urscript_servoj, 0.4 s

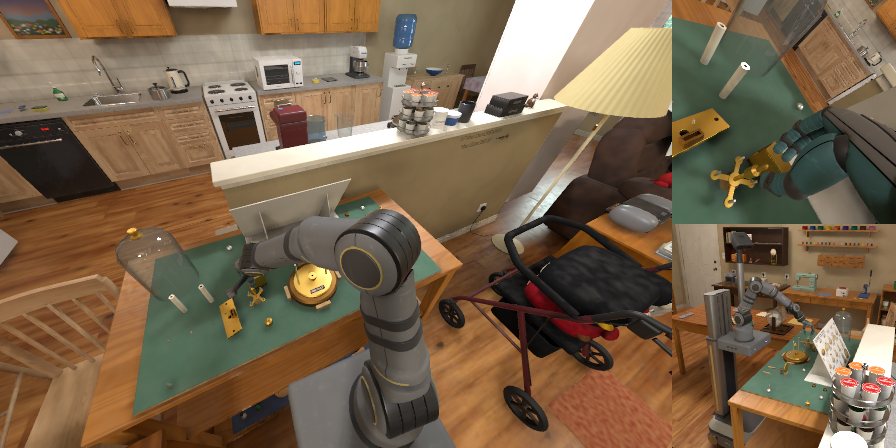R joints 6 19 39 116 -51 18 49, 461 231 130, 0 0 -100, 91 41 0, 24, tips 13 21 105, 17 57 105, 3 58 105. Torso joints 582. Base. Camera 17 129 709, 68 -27 -68, -37 -93 0
servoj([0.0985, 0.3232, 0.6767, 2.0305, -0.8944, 0.3082, 0.8580])
rq_move(180)
set_thumb([0.013, 0.021, 0.105])
set_index([0.017, 0.057, 0.105])
set_middle([0.003, 0.058, 0.105])
set_torso([0.582])
set_base([0.000, 0.000, 0.0000])

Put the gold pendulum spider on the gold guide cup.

servoj([-0.1003, 0.3806, 0.4596, 2.0521, -1.1428, 0.2182, 1.1240])
rq_move(196)
set_thumb([0.013, 0.027, 0.104])
set_index([0.018, 0.056, 0.105])
set_middle([0.003, 0.057, 0.105])
